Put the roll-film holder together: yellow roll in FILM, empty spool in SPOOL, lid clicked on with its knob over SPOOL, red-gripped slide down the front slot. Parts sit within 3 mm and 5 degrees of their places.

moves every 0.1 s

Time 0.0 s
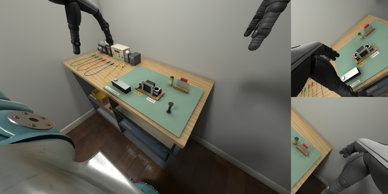C545 R564514311500600500557500582096t515488623i521606624m504606625e590492236 L463523331500600500443500418096t515512623i521394624m504394625e390515299 E535545

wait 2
R500501500 L500501500
Re501497499 Le499499501
Re502494498 Le498498502
R500500500e502493498 L500500500e498497502
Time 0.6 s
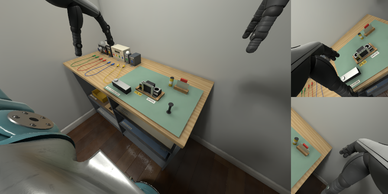C545 R564516312500600500557500582096t515488623i521606624m504606625e591493236 L464525332500600500443500418096t515512623i521394624m504394625e390517300 E535545

Re502493498 Le498498503
R501502501e502491497 Le498498503
Re502489497 Le498498504
Re502489497 L500501500e498499504
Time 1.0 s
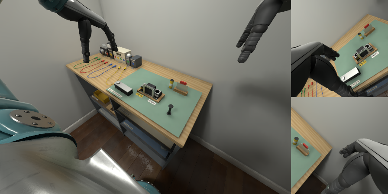C545 R566523315500600500558500582096t515488623i521606624m504606625e593495237 L465532334500600500443500418096t515512623i521394624m504394625e390523303 E535545

Re502489497 Le499501505
Re502489497 Le501503506
Re502488497 Le502505507
Re502488497 Le504508508
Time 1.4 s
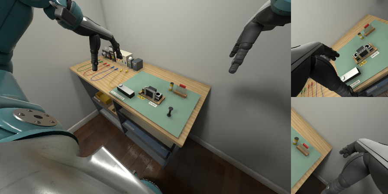C545 R568531318500600500557500582096t515488623i521606624m504606625e596499239 L468541337500600500443500418096t515512623i521394624m504394625e393532309 E535545

Re501488497 Le506510507
Re501489498 Le506509505
Re501488498 L500500500e506508503
Re501487498 Le506507501
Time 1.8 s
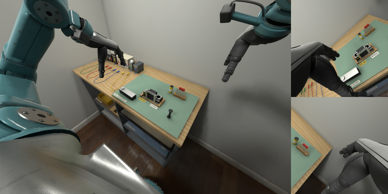C545 R570540320500600500557500582096t515488623i521606624m504606625e598503241 L469550340500600500443500418096t515512623i521394624m504394625e397545314 E535545

Re500487498 Le505506498
R500499500e500488498 Le503503496
Re500491499 L500500500e502501496
Re500493499 Le502501497
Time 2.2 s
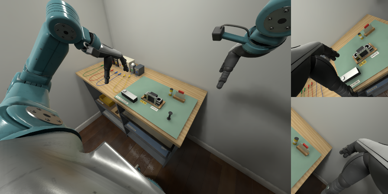C545 R572549323500600500557500582096t515488623i521606624m504606625e600507242 L471558342500600500443500418096t515512623i521394624m504394625e401555315 E535545

Re500495499 Le501500497
R500499500 L500499500
Re500498500 Le500499499
hold
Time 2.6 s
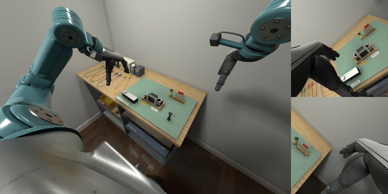C545 R572551323500600500557500582096t515488623i521606624m504606625e600508243 L472561343500600500443500418096t515512623i521394624m504394625e401558315 E535545

hold
hold
hold
B500502499
B501508498
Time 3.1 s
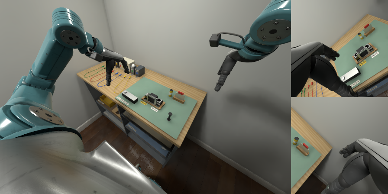C545 R572551323500600500557500582096t515488623i521606624m504606625e600508243 L472561343500600500443500418096t515512623i521394624m504394625e401558315 E535545

B503518495
B505529492
B506539490
B507547488
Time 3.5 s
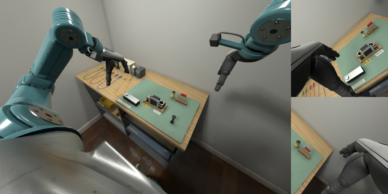C545 R572551323500600500557500582096t515488623i521606624m504606625e600508243 L471561343500600500443500418096t515512623i521394624m504394625e401558315 E535545

B508554486
B509560484
B510564483
B511566482
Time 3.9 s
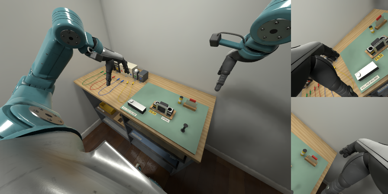C545 R572551323500600500557500582096t515488623i521606624m504606625e598508245 L472561343500600500443500418096t515512623i521394624m504394625e399558318 E535545

B511566482
B511565483
B510563483
B509559484
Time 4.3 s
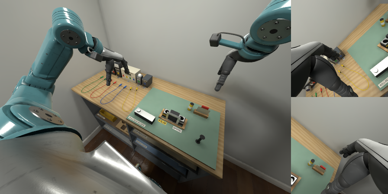C545 R572551323500600500557500582096t515488623i521606624m504606625e601508243 L472561343500600500443500418096t515512623i521394624m504394625e401558315 E535545

B508553486
B507546488
B506537490
B505528492
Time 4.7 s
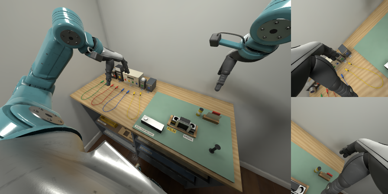C545 R572551323500600500557500582096t515488623i521606624m504606625e601508243 L472561343500600500443500418096t515512623i521394624m504394625e402558315 E535545

B503519495
hold
hold
hold
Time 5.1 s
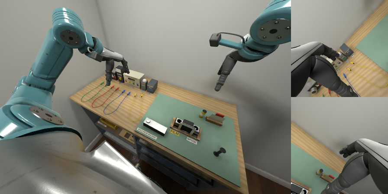C545 R572551323500600500557500582096t515488623i521606624m504606625e601508242 L472561343500600500443500418096t515512623i521394624m504394625e402558314 E535545

hold
hold
hold
hold
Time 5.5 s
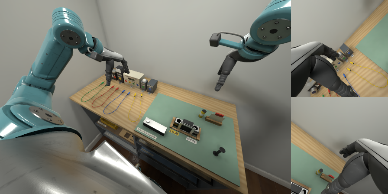C545 R572551323500600500557500582096t515488623i521606624m504606625e601508243 L472561343500600500443500418096t515512623i521394624m504394625e402558315 E535545

hold
hold
hold
E495500
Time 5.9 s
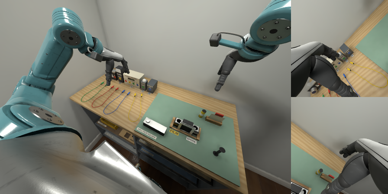C545 R572551323500600500557500582096t515488623i521606624m504606625e601508243 L472561343500600500443500418096t515512623i521394624m504394625e401558315 E535545

E474502
E442504
E412506
E396507
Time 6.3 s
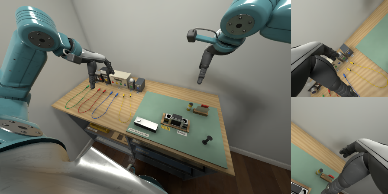C546 R552551335500600500540500591096t515488623i521606624m504606625e596508262 L450561335500600500460500409096t515512623i521394624m504394625e386558294 E524546

E401507
E424505
hold
hold
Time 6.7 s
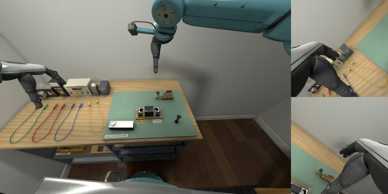C547 R511550347500600500506500600096t515488623i521606624m504606625e578507293 L416560310500600500495500400096t515512623i521394624m504394625e371557249 E503548

hold
hold
hold
hold
hold
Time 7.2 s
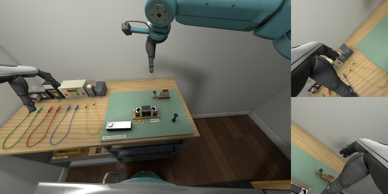C547 R509550347500600500503500600096t515488623i521606624m504606625e576507295 L414560308500600500497500400096t515512623i521394624m504394625e370557246 E502548

R502508506500498500500t500505501i500495501m500495500 L505505503500503500500t500496501i500505501m500505500e498496496
R505518513500496500500t500510501i500490501m500489500 L510511507500507500500t500490501i500510501m500511500e497492494
R508531521500494500500t500511501i500488501m500488500 L517519512500512500500t500489501i500512501m500512500e498495497
R510539527500492500500t500513500i500488500m500488500 L522525516500516500500t500487500i500512500m500512500e501500504
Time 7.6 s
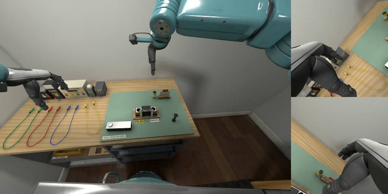C547 R511560353500600500497500600082t515498624i521594626m504595625e578512297 L419566312500600500484500401081t515502624i521406626m504405625e369555245 E502548

R511544531500491500500t500512500i500489500m500488500 L525528519500518500500t500488500i500511500m500512500
R511544531500490500500t500512500i500489500m500488500 L527528519500518500500t500488500i500511500m500512500
R511545529500491500500t500513500i500489500m500488500 L527528519501518499500t500494500i500503500m500502500
R510545527501492501500t500512500i500489500m500488500 L527528519501519499500t501483499i500510499m500505499
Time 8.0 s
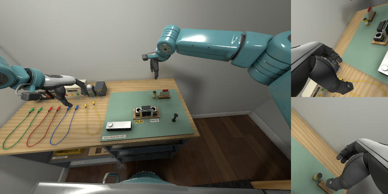C547 R515578366500600499483501599052t515513624i521580626m504581625e580524300 L430578320500600500459500409059t515490624i521416626m504415625e372559251 E502548

R508545523501493501500t500510500i500489500m500489500e498526504 L527529518500519500500t500498500i500502500m500503500
R507544518501494500500t500502500i500497500m500498500e495523504 L526528518500518500500t500490499i500508499m500506499
R504542513501496500500t501514498i500490498m500495499 L523525516501516499500t499505500i500498500m500501500
R503541508500498500500t500502500i500498500m500498500 L519521513501514499500
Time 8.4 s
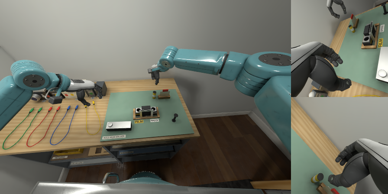C547 R518597373500600500476500597032t516524624i521570625m504573625e578535301 L440589326500600500438500422048t515483624i521421625m504419625e379569259 E502548

R501538504500499500500t500506499i500494499m500496499 L514515510500510500500m500499501
R501534502t499497501i500502501m500499501 L509510506500506500500
R500527501 L505505503500503500500
R500519500m500501500
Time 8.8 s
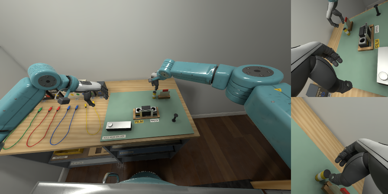C547 R518610374500600499475501597033t515523625i521570626m504571626e576544301 L444593329500600500431500428053t515487624i521419625m504419626e383573263 E502548

R499510500t500499500
Ri500501500
hold
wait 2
R501507500500499500500
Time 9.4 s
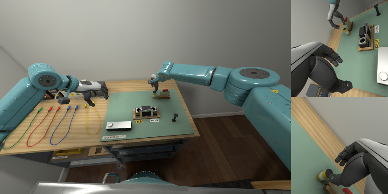C547 R518612374500600500475500597034t515523624i521571626m504572625e576545301 L444593329500600500431500427053t515487624i521419625m504419626e383573263 E502548

R502515500e499505499
R501521500
R500520500501500500500
R500519500
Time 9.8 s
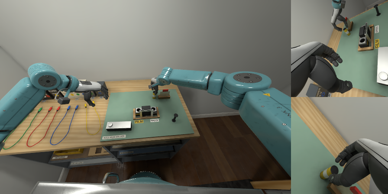C547 R519620374500600500474500597034t515523624i521571626m504572625e574549301 L444593329500600500431500427053t515487624i521419625m504419626e383573263 E502548

R500514500
R500508500
hold
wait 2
Rt500505500i500494500m500496500
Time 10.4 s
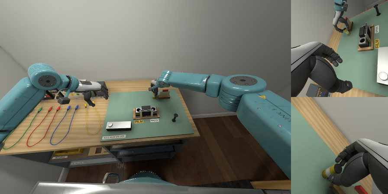C547 R519623374500600501474500597034t515523624i521571626m504572625e574551301 L444593329500600500431500427053t515487624i521419625m504419626e383573263 E502548

hold
Rt500505500i500494500m500496500
Rt500505500i500494500m500496500
Rt500504500i500494500m500496500
